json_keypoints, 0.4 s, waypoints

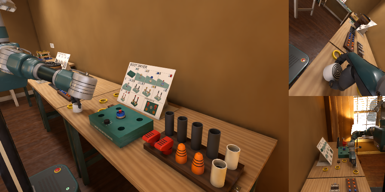R 326 -36 48, 1 0 -100, 0 100 0, 57, tips 15 10 124, 24 81 125, 7 83 126, -10 41 66, -22 39 60. Base. Camera -3 -1101 498, 60 70 -37, 74 -67 -5
{"arm": {"points": [325.3, -35.8, 168.1, 326.1, -74.2, 48.1, 325.8, 2.6, 48.1], "thumb": [15.1, 10.3, 124.2], "index": [23.7, 81.5, 125.0], "middle": [6.7, 82.7, 125.6], "ring": [-10.0, 40.5, 65.7], "little": [-21.6, 39.2, 59.6]}, "base": [0.0, 0.0, 0.000]}

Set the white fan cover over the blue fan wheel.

{"arm": {"points": [338.4, -88.3, 207.4, 338.0, -116.7, 87.3, 340.1, -59.7, 87.4], "thumb": [17.3, 44.8, 117.2], "index": [22.8, 65.7, 123.3], "middle": [5.5, 65.8, 121.5], "ring": [-10.0, 40.5, 62.7], "little": [-20.6, 39.2, 56.6]}}
